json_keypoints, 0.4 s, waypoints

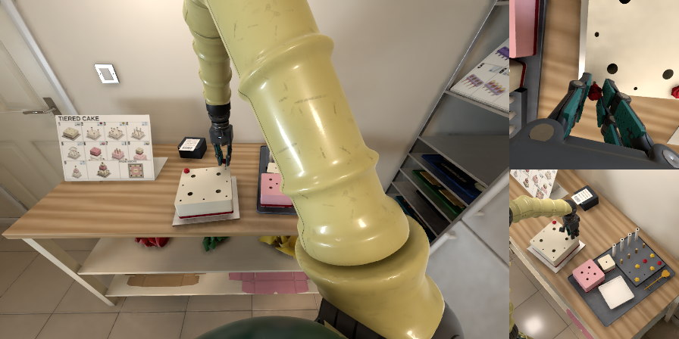R 725 -357 145, 0 0 -100, 65 76 0, 20. Base. Head -37 38. Camera 118 -52 616, 62 -48 -62, -61 -80 0
{"arm": {"points": [724.5, -356.8, 265.4, 712.0, -372.0, 145.3, 738.2, -341.6, 145.4]}, "base": [0.0, 0.0, 0.000], "head": [-0.651, 0.668]}

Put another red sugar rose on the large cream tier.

{"arm": {"points": [724.7, -356.8, 238.0, 715.2, -368.3, 118.0, 735.2, -345.2, 118.0]}, "base": [0.2, 0.0, 0.000], "head": [-0.649, 0.668]}
